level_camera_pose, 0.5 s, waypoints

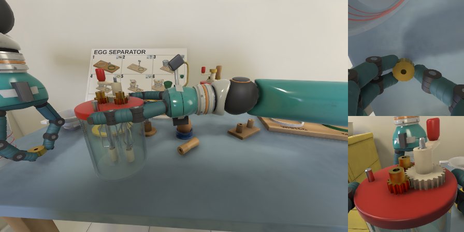R -106 74 220, -99 7 -11, -11 10 99, 105, tips 0 -63 146, 12 60 147, -12 58 147. L -280 157 211, 0 100 -2, 31 2 95, 15, tips 0 16 145, 12 -17 146, -12 -16 146. Base. Head -6 22. Camera 199, 0 38 93, 100 0 0
R474518305401507489489510599105t500500500i500500500m500500500 L430539303500600498531502595015t500500500i500500500m500500500 B500500500 E500500

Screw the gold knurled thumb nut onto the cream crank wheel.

R474518305401507490490510599090t500515502i500488501m500489501 L430536303500600498531502595001t500488496i500510497m500509497
